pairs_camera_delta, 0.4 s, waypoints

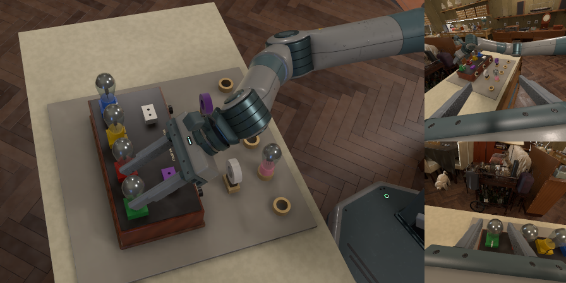R -151 85 866, -81 51 28, -32 -79 52, 67. L 384 88 764, -71 -28 64, 65 -59 47, 128. Camera 949, 8 -57 -82

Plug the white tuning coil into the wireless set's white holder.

R: position x=+14 y=-29 z=-36 | L: position x=+0 y=+0 z=+0 rotation rx=+0.0 ry=+0.0 rz=+0.0
